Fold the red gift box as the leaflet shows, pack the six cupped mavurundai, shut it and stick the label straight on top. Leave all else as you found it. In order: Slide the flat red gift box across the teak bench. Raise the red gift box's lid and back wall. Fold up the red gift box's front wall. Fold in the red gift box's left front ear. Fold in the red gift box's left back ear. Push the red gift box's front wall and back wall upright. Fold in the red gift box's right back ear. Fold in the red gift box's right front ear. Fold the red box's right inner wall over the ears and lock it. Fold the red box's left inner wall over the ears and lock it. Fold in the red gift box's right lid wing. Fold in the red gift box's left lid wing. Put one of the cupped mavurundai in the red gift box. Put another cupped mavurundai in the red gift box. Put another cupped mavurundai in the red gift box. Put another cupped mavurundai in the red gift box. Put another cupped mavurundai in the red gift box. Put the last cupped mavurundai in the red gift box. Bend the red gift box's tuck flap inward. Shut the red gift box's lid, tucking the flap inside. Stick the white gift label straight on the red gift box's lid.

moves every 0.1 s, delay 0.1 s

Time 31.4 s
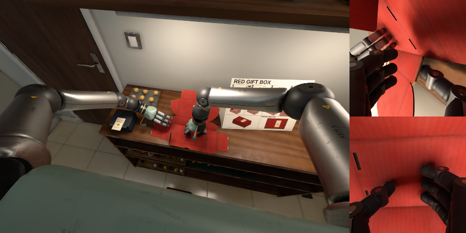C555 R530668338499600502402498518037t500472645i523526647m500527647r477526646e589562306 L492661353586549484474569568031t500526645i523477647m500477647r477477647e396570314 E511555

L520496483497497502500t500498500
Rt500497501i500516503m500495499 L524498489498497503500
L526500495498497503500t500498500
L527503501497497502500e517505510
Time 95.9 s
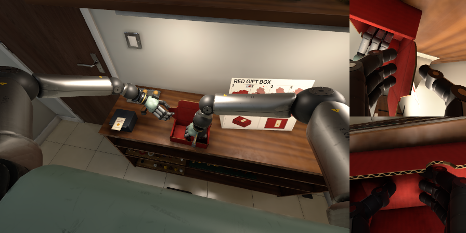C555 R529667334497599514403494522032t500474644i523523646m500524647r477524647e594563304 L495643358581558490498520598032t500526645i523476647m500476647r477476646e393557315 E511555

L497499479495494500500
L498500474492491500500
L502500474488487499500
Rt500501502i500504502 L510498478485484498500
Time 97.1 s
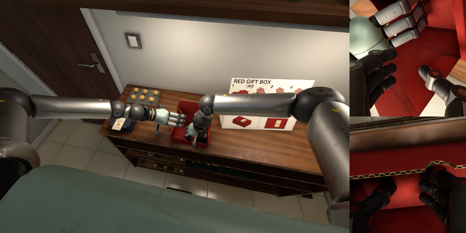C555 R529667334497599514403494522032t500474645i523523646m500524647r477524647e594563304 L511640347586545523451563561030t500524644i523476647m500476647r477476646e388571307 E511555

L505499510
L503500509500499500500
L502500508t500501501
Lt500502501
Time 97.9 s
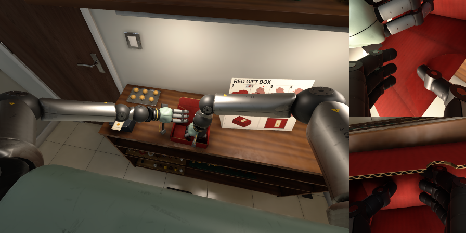C555 R529667334497599514403494522031t500475645i523523646m500524647r477524647e594563304 L512640349586544526450564559029t500523645i523476647m500476647r477476646e388571308 E511555

R499510498i500507502 L479501489507519507500
R498501497500500501500 L476502496509520507500
R496488496499500500500 L474502501510520507500t500502500
R493469494495500499500 L474501501509515505500t500500499
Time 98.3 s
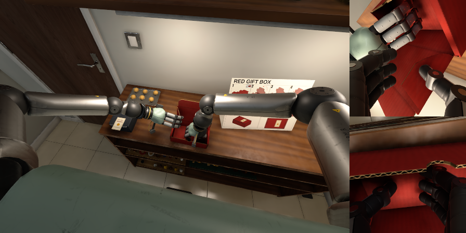C555 R528667333496599514403493522031t500475645i523525647m500524647r477524647e595563303 L503641344586550507463552576032t500526645i523476647m500476647r477476646e385563306 E511555

R494454488492500497500t500500499i500498499e489466509 L474499497505509505500
R504455479493500497500i500495498e497459505 L477498490495499512500t500499500
R519463473496500498500e513458496 L482496486487490520500e499489501
R535474472498500501500e533468485 L484495486485485524500e501480504
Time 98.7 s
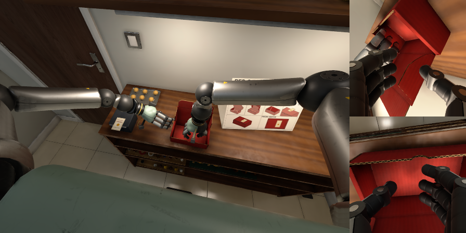C555 R528651327500600505402499522031t500475645i523527647m500524647r477524647e593551305 L493642342580560499467546583032t500526645i523476647m500476647r477476646e382558303 E511555

R546484476500499502500i500498500 L485497486485484524500e506479509
R553489482502499504500 L485496488487482523500e509482511
R555493485502499504500 L484498488490480522500e511485512
R556494486502499505500 L482498488493478522500
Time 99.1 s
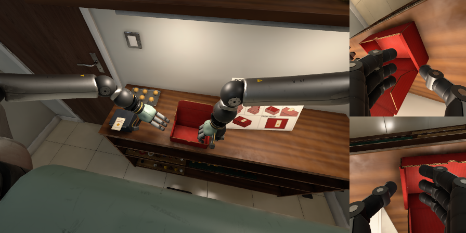C555 R546642318497600506402496521031t500475645i523524647m500524647r477524647e612540295 L484640337556583500434545561032t500526645i523476647m500476647r477476646e382549306 E511555

R555495486503499505500e553506442 L482499488495477522500
R556495485503499504500 L482499488495476522500
R551495486503499503500 L485499490496478520500
R529497492 L492500495499487512500
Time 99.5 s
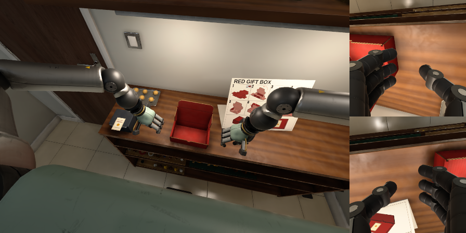C555 R570640313490599510403488519031t500475645i523524647m500524647r477524647e636542269 L475640332526596505407523529032t500526645i523476647m500476647r477476646e390544313 E511555

R508499498500500501500 L497500498
hold
L498500500499500500500
L499500499
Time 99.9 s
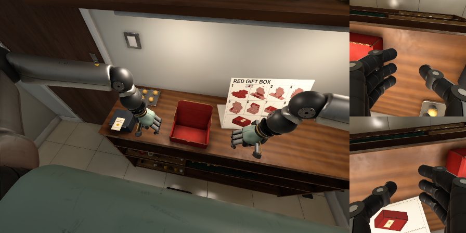C555 R577640312488599511403486519031t500475645i523524647m500524647r477524647e640543260 L473640331515599507403514518032t500526645i523476647m500476647r477476646e394542316 E511555

hold
hold
hold
R501500499 L500500498
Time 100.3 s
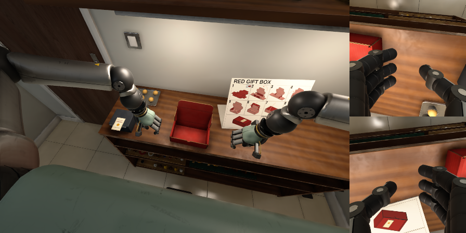C555 R577640311488599511403486519031t500475645i523524647m500524647r477524647e640542260 L473640331515599506403514518032t500526645i523476647m500476647r477476646e394542317 E511555

R502499498
L500500498
hold
hold
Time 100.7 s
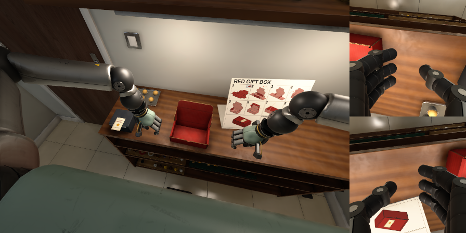C555 R578639311488599511403486519031t500475645i523524647m500524647r477524647e641543260 L473640331515599506403514518032t500526645i523476647m500476647r477476646e395542317 E511555

hold
B501502500
B504511500
B508523500
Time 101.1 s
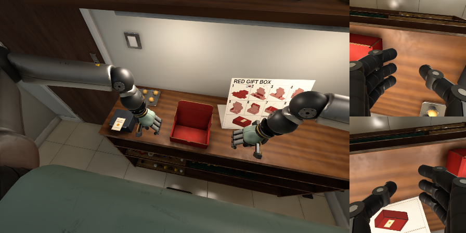C555 R577640311487599511403486519031t500475645i523524647m500524647r477524647e639543260 L472640331514599506403513518032t500526645i523476647m500476647r477476646e393542317 E511555

B510529501
B509525501
hold
hold
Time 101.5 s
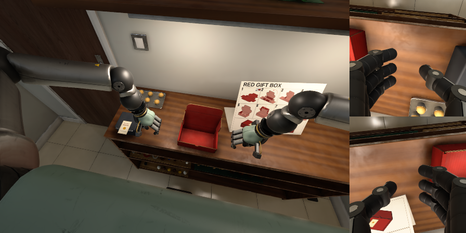C555 R579639310489599510403487519031t500475645i523524647m500524647r477524647e644542258 L474641330516599505403515518032t500526645i523476647m500476647r477476646e398542315 E511555

hold
hold
hold
hold
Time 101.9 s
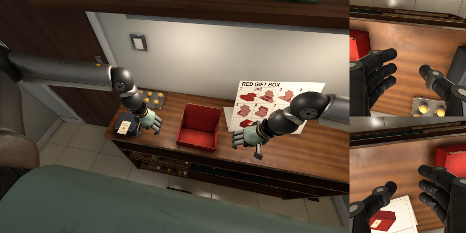C555 R577640311487599511403485519031t500475645i523524647m500524647r477524647e639543260 L472640331514599506403513519032t500526645i523476647m500476647r477476646e393542318 E511555

R495499502
hold
hold
hold
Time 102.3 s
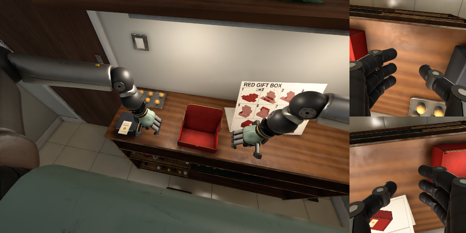C555 R578639311488599511403486519031t500475645i523524647m500524647r477524647e641543259 L473640331515599506403514518032t500526645i523476647m500476647r477476646e395542316 E511555

L496502527501493500500t500502500i500498500m500498500r500498500
L490506556501485500500t500505500i500495500m500495500r500495500
L487507567500482500500
L488507566501483500500e517500511
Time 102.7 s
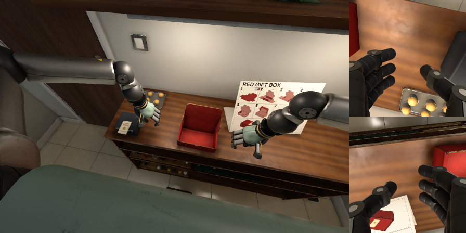C555 R578640311488599511403486519031t500475645i523524647m500524647r477524647e640543260 L470642347514599508401513504037t500528645i523473647m500473647r477473646e395543318 E511555

L489506565502483500500
L489505566502482500500
L489506563502483501500
L489506565502483501500
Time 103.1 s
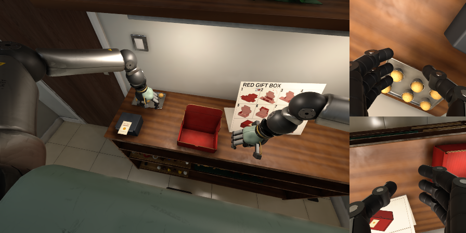C555 R578640311488599511403486519031t500475645i523524647m500524647r477524647e640543260 L465646376511599512403513478042t500531645i523471647m500471647r477471646e403545322 E511555

L489507563502483500500
L489509559502484500500e548509517
L492508545502488501500e547507513
L496506531502493501500e540507508
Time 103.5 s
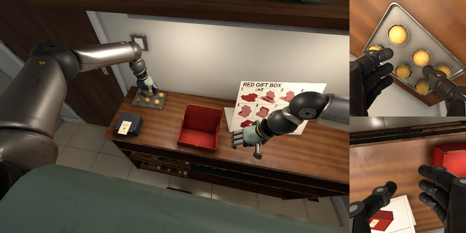C555 R578639311488599511403486519031t500475645i523524647m500524647r477524647e641542259 L460649403506599516411513456042t500531645i523471647m500471647r477471646e421549329 E511555

L496508522502495500500e535511507
L495509521501495500500e540518503
L495509521501495500500e549527501
L498506515e542526499
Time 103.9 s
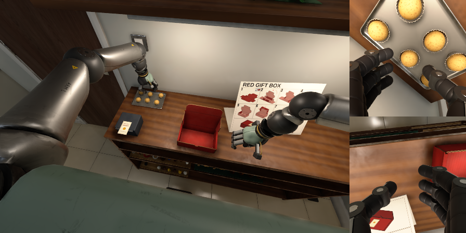C555 R578640311488599511403486519031t500475645i523524647m500524647r477524647e641542259 L458654414505598517415513449042t500531645i523471647m500471647r477471646e437553332 E511555

L500500506
L499499499501499501500
hold
hold
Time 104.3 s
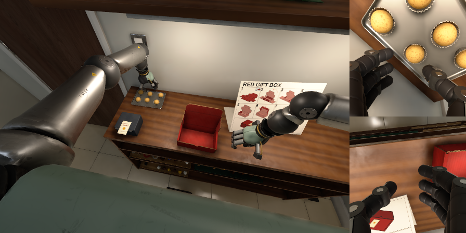C555 R578639311488599511403486519031t500475645i523524647m500524647r477524647e640542259 L458655417504598517416513447042t500531645i523471647m500471647r477471646e447559332 E511555

L497507495t500502500i500498500m500498500r500498500
L496521493
L495527493
L497525495
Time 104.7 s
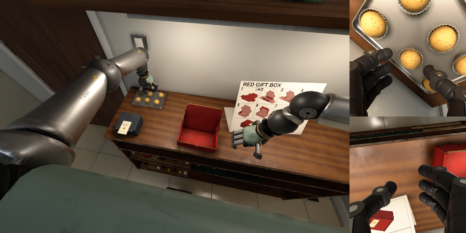C555 R578639311488599511403486519031t500475645i523524647m500524647r477524647e640542259 L456662416504598517416513447045t500532645i523470647m500470647r477469646e448564331 E511555

L499516497
hold
hold
R499499499 L499498496
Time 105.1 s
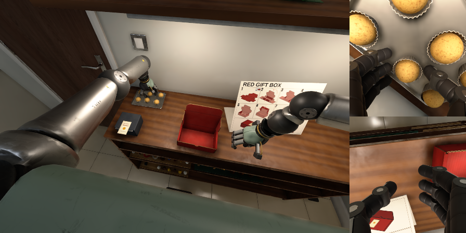C555 R578639311488599511403486519031t500475645i523524647m500524647r477524647e640542259 L456667416504598518416513447045t500532645i523469647m500469647r477469646e452569329 E511555

hold
Lt500499500i500501500
Lt500496500i500504500m500504500r500503500
Lt500492500i500508500m500507500r500507500
Lt500489500i500510500m500510500r500510500
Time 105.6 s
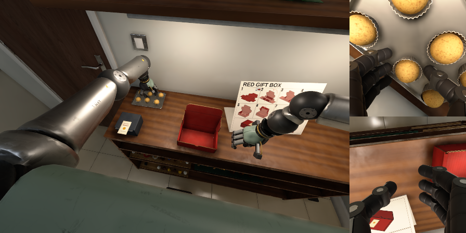C555 R578639311488599511403486519031t500475645i523524647m500524647r477524647e640542259 L457667416504598518416513447042t500531645i523471647m500471647r477470646e452569329 E511555

Lt500494500i500505500m500505500r500510500
Lt500501500i500505500m500500499r500504501
Lt500497499i500501500m500503499r500499500
Lt500493498i500502499m500505498r500499499
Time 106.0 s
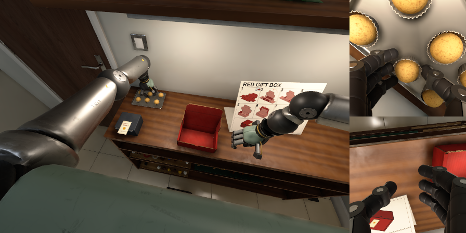C555 R578639311488599511403486519031t500475645i523524647m500524647r477524647e640542259 L456667416504598518416513447038t500527646i523478647m500472647r477479647e452569330 E511555

Lt500489497i500503499m500507499r500502499
Lt500489497i500503499m500508499r500503499
Lm500509498
L498491496m500511498
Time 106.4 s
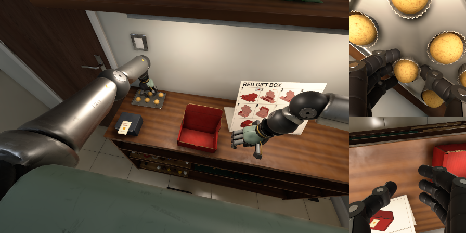C555 R578639311488599511403486519031t500475645i523524647m500524647r477524647e640542259 L456667416504598518416513447036t500524645i523481646m500470647r477480646e452569330 E511555

L498480496
L499472496i500501500
L499470495i500502500m500510498r500502500
L499477496
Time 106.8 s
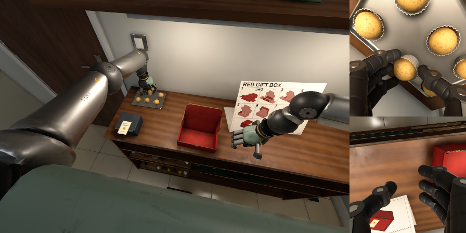C555 R578639311488599511403486519031t500475645i523524647m500524647r477524647e640542259 L456660416504598518416513447032t500523644i523482646m500472647r477481646e446562331 E511555

hold
hold
hold
L499499496
